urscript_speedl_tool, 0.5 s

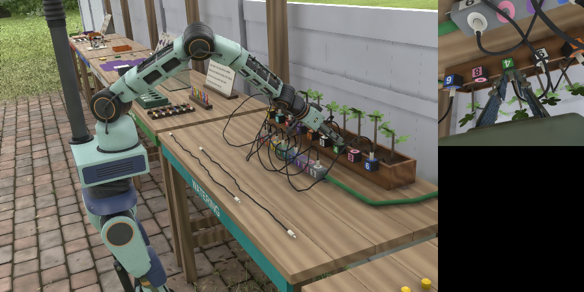R 366 611 1565, 67 69 28, -38 -2 93, 24. Base. Camera 1595, -3 36 93, 100 9 0

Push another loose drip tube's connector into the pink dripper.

speedl(in_tool([0.012, -0.014, -0.152, 0.00, 0.19, -0.28]), a=5)
rq_move(211)
set_base([0.000, 0.000, 0.000])
